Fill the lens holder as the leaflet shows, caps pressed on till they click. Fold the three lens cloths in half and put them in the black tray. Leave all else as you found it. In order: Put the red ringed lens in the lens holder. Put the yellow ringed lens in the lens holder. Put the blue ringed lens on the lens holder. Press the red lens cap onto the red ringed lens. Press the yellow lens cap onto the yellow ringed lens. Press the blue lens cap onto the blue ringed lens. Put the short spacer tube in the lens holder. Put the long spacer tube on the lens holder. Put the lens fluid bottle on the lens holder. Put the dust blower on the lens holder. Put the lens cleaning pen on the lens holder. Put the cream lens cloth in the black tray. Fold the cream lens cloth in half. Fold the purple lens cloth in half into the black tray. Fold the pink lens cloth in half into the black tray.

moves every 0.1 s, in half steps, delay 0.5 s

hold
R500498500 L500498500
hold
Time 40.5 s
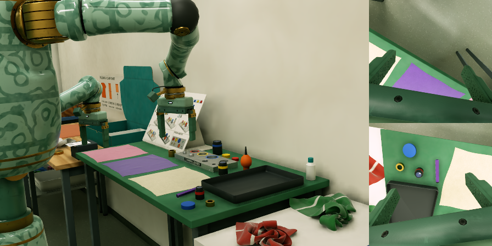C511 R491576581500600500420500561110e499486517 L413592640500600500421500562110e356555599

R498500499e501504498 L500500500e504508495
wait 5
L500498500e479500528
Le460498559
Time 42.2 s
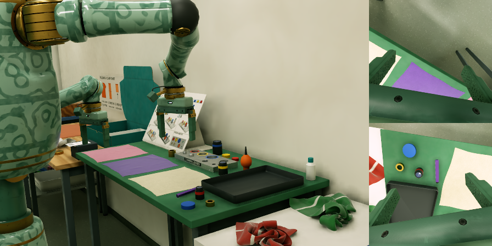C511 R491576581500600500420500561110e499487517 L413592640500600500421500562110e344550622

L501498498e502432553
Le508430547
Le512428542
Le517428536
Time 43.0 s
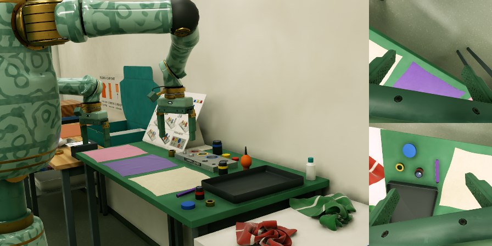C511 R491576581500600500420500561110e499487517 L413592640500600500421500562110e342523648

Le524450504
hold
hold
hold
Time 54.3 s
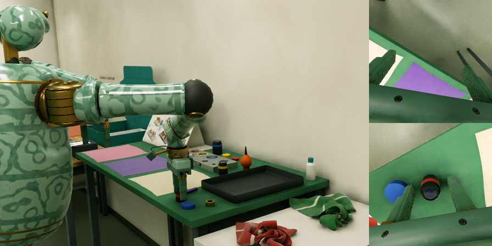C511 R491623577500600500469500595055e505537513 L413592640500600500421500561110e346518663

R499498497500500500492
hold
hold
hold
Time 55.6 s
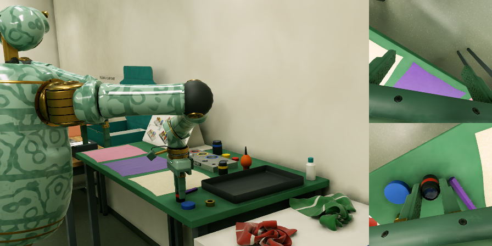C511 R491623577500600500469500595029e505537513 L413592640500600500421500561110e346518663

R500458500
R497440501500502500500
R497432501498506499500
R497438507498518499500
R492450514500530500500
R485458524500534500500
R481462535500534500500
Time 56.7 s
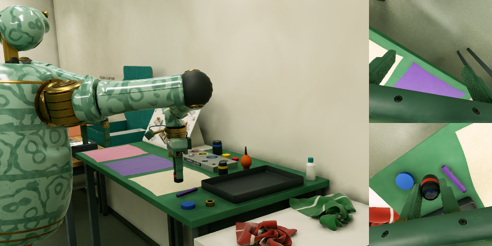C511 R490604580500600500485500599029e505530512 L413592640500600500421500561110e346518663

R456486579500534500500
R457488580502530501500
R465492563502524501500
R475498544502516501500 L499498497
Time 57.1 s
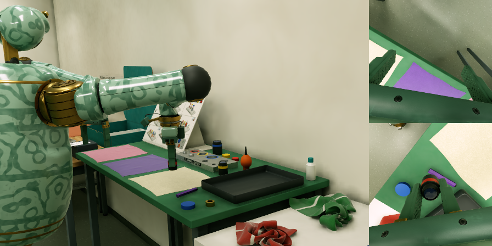C511 R484597591500600500512500599029e504527525 L413592640500600500421500561110e346518663

R488500523503508499500
hold
R498498499500500500500
hold
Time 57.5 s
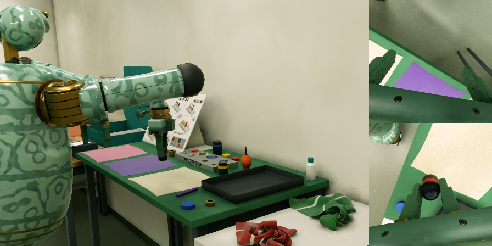C511 R475595608500600499535501594029e500527542 L413592640500600500421500561110e346518663

hold
hold
B502501500
B504502499
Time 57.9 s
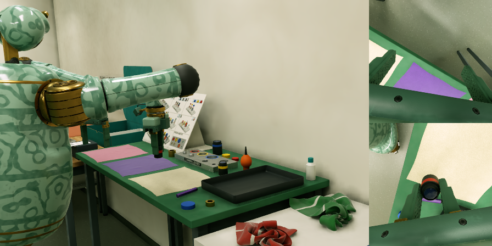C511 R473595612500600500541500591029e498528545 L413592640500600500421500561110e346518663

B506503498
B507504498
B508505498
B509505498
B511506498
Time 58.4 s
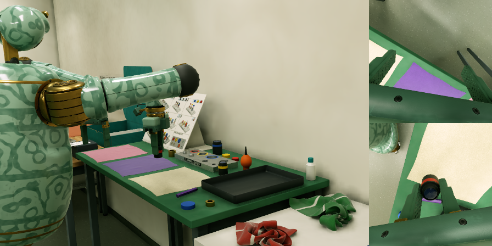C511 R473594613500600500541500591029e499528546 L413592640500600500421500561110e347518663

L500500500 B513507498
B514507497
B515508496
B516509496
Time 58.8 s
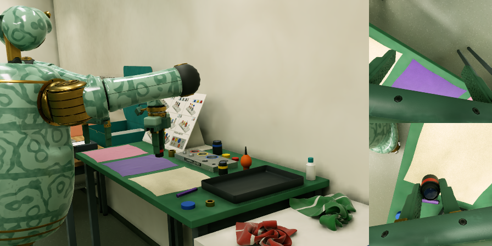C511 R474595616500600499541500591029e499528549 L414592644500600500421500562110e348518668

B517509496
B519510496
B520511496
B521511495
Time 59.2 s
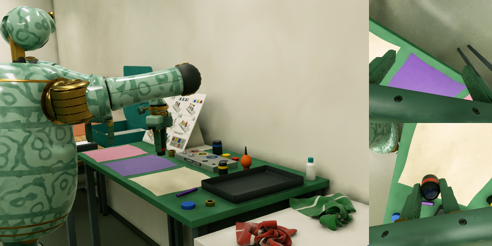C511 R476595621500600499542501591029e500528555 L416592650500600500422500562110e350518675

B521511495
B522512495
B523513495
B524513495
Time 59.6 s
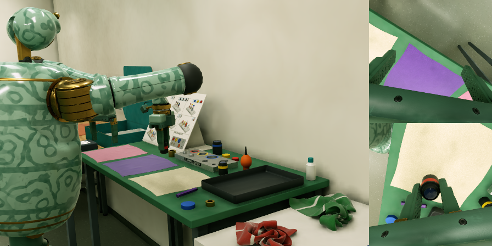C511 R478595629500600500543500590029e502528562 L419592658500600500423500563110e354518684

B525513495
B525513494
B525514494
B526514494
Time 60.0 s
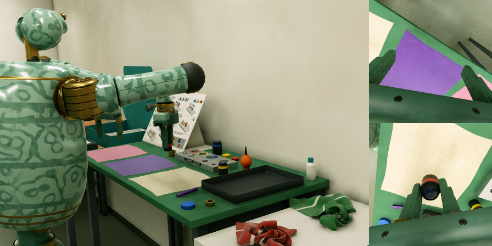C511 R481595638500600500544500590029e504528571 L423592668500600500424500565110e358518695

B526514494
B526514494
B527514494
B527514494
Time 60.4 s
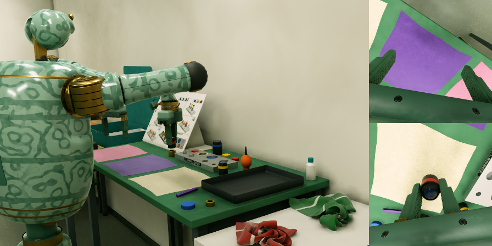C511 R485595648500600499546501589029e507528581 L427592679500600500425500566110e362518708

B526514494
B526514495
B526514495
B526514494
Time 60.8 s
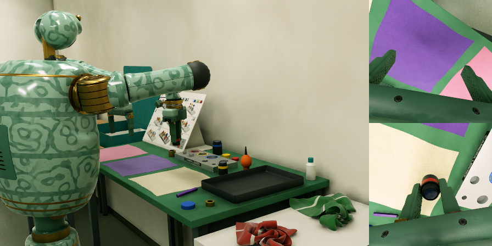C511 R489595659500600499548501588029e510528592 L432592691500600500426500567110e368518721

B525513494
B524513494
B524513495
B523513495
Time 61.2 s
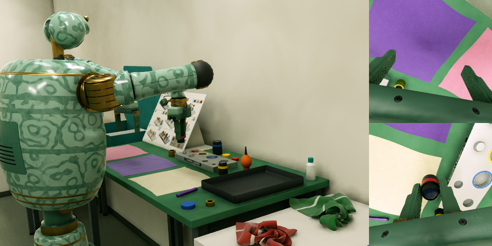C511 R493595670500600499549500587029e513528602 L436592703500600500427500568110e373518734

B522512495
B522511495
B521511495
B520511496
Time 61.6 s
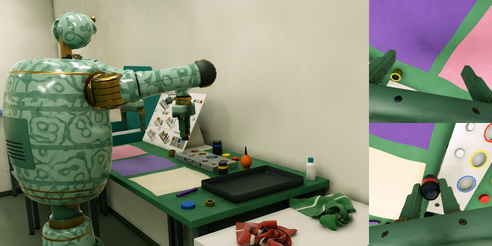C511 R498595680500600499551501586029e516528612 L441592714500600500428500570110e379518746

B519510496
B518509496
B516509496
B515509497
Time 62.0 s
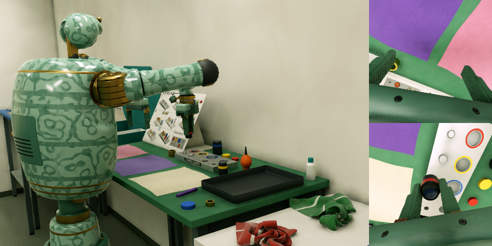C511 R502595689500600499552501585029e519528620 L446592724500600500429500571110e383518756

B514508497
B513507497
B511506497
B510505498
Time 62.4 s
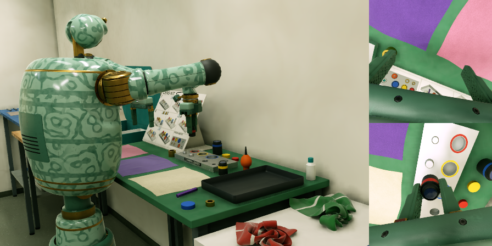C511 R505595697500600499553501585029e521528627 L450592732500600500430500572110e388518765

B508504498
B507504498
B505503499
B504502499
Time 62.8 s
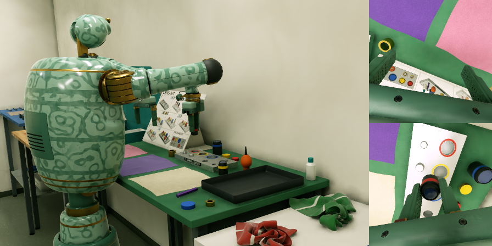C511 R508595702500600499554501584029e523528633 L453592739500600500431500572110e391518771

hold
hold
hold
R496506505500502500500
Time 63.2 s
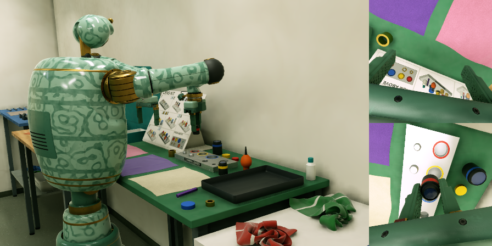C511 R509595705500600499554501584029e524528635 L454592742500600500431500573110e392518775

R494518515500504500500
R492530525500506500500
R489538530501508498500
R488542534503510499500
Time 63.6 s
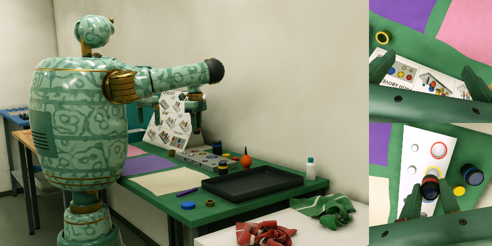C511 R509595706500600499554501584029e524528636 L455592742500600500432500573110e393518775

R488540534502510501500
R491532527500508500500
R493520517
R497510507503502499500
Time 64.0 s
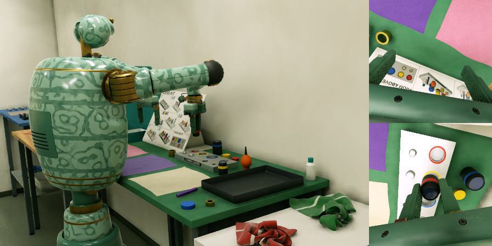C511 R508600710500600499557501582029e523532641 L455592742500600500432500573110e393518775

hold
hold
R498498499
R498500499
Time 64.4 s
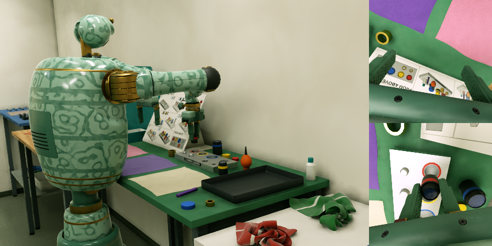C511 R506608716500600499563501578029e521537647 L455592742500600500432500573110e393518775

R499512497
R502524496
R502530496497500501500
R499528497
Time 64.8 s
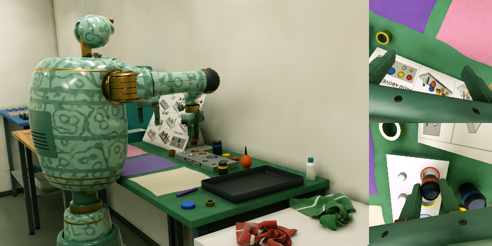C511 R506609717500600500563500578029e521537647 L455592742500600500432500573110e393518775

R499518497
hold
hold
hold
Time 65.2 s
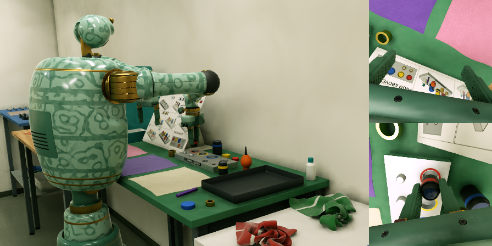C511 R506613716500600500563501578029e520540648 L455592742500600500432500573110e393518775

hold
hold
R500500500
R500502500
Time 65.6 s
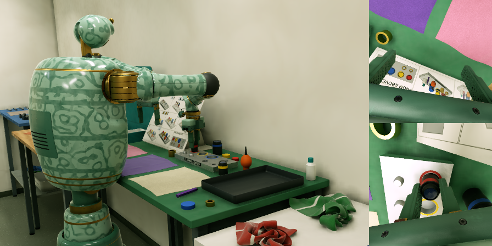C511 R506616716500600499563501578029e520541648 L455592742500600500432500573110e393518775

R500504500
R500504500
R498506499
R498506499
R500506500
R501508498
R499508497
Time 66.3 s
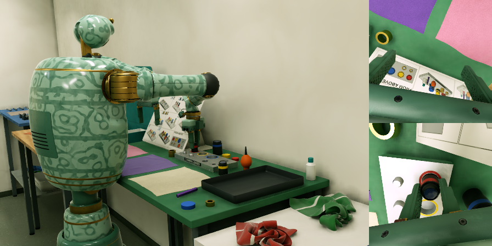C511 R506617716500600499563501578029e520542648 L455592742500600500432500573110e393518775

R498506499
R500506500
R500506500
R498506499
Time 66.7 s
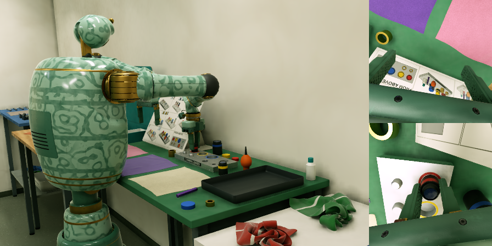C511 R506618717500600499563501578029e520543648 L455592742500600500432500573110e393518775

R498504499
R498504499
R498506499
R500498500500500500500
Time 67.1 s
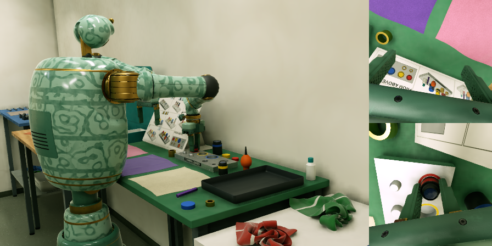C511 R506620716500600499563501578029e520544649 L455592742500600500432500573110e393518775

hold
hold
hold
hold
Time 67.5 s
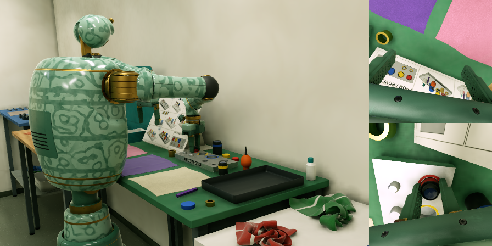C511 R506621716500600500563500578029e520544649 L455592742500600500432500573110e393518775

R498500499
R498500499500500500510
R498498499500500500506
R498498499500500500505
hold
R500498500
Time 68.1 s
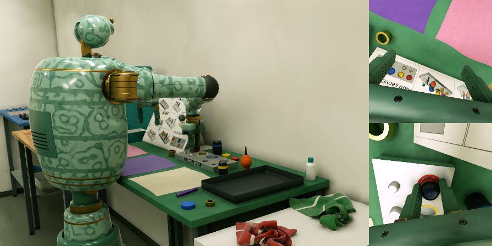C511 R506621717500600500563500578029e520544649 L455592742500600500432500573110e393518775

hold
R500492500
R499484497
R499482497
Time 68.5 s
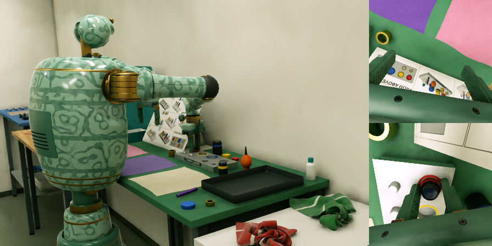C511 R506620717500600500563500578044e520544649 L455592742500600500432500573110e393518775

R500490500500500500503
hold
hold
hold
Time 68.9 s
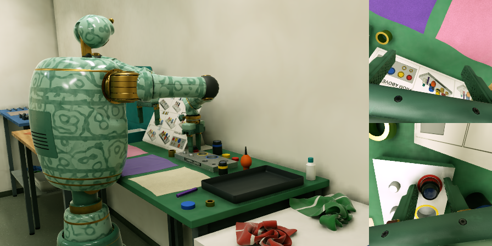C511 R506619717500600500563500578044e520543648 L455592742500600500432500573110e393518775

hold
hold
R500482500
R500464500500500500503
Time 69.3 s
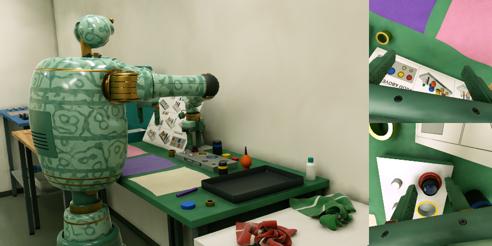C511 R506618717500600500563500578047e520542648 L455592742500600500432500573110e393518775

R498448499
R499442497500500500505
R504454486
R507468473
R513476453
R518480436500500500504
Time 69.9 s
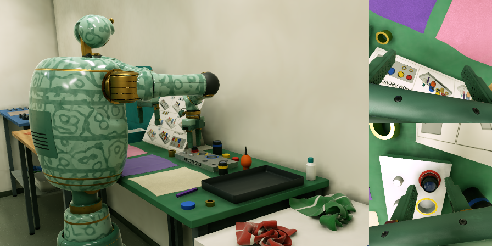C511 R506613717500600500563500578050e521538648 L455592742500600500432500573110e393518775

R525484421
R528486410
R530490404
R529492401497500501504
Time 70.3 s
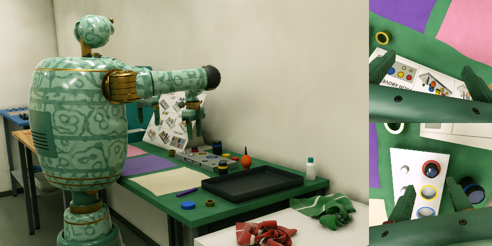C511 R507604712500600500563500578052e523533641 L455592742500600500432500573110e393518775

R528494408
R526498413
R524500419500500500500
R522502422
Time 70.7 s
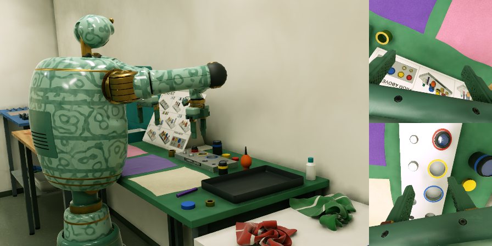C511 R513600695500600500563500578056e527530622 L455592742500600500432500573110e393518775

R523502425
R523504425
R523506425
R523508425
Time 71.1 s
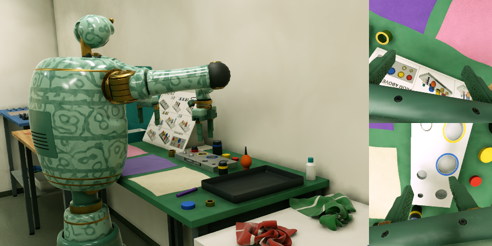C511 R519599675500600500563500578060e526530601 L455592742500600500432500573110e393518775

R522510429
R519510434
R516508448
R510506465
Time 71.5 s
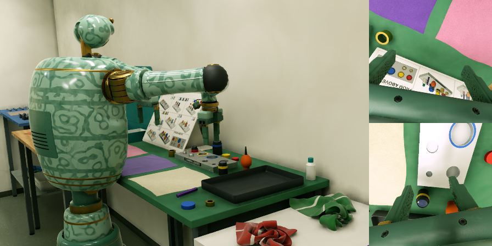C511 R524600658500600500563500578060e520532584 L455592742500600500432500573110e393518775

R505504483
hold
hold
hold
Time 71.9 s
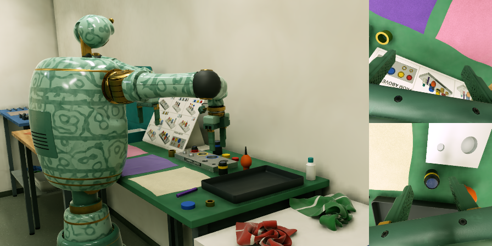C511 R528602643500600500563500578060e513535572 L455592742500600500432500573110e393518775

R502508505
R506520511500500500497
R509536515
R510548513501500498497
R504554506
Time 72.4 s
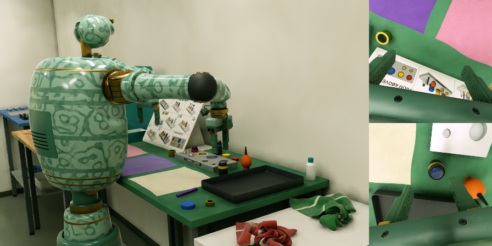C511 R530603640500600500563500578060e512536570 L455592742500600500432500573110e393518775

R500554500
R500544500
R500530500
R498514499
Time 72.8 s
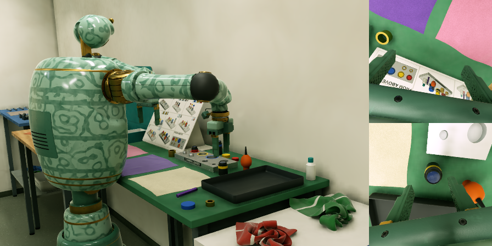C511 R531609642500600500563501578055e515536575 L455592742500600500432500573110e393518775

hold
hold
hold
R500498500500500500488
